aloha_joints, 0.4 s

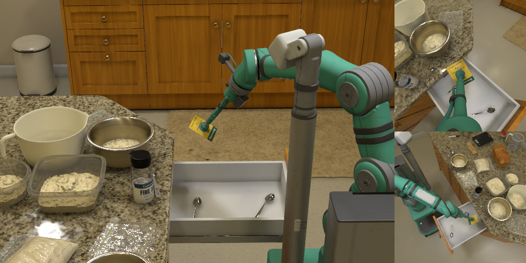R joints -35 -20 35 94 7 47 138, 481 369 271, 32 48 -82, 81 -58 -2, 0. Torso joints 443. Camera -1239 368 1262, 86 1 -50, 0 -100 -1
[-0.605, -0.356, 0.604, 1.638, 0.116, 0.819, 2.401, 0.00, 0.443]

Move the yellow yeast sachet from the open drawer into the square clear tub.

[-0.747, -0.258, 0.481, 1.486, -0.056, 1.009, 2.523, 0.00, 0.443]
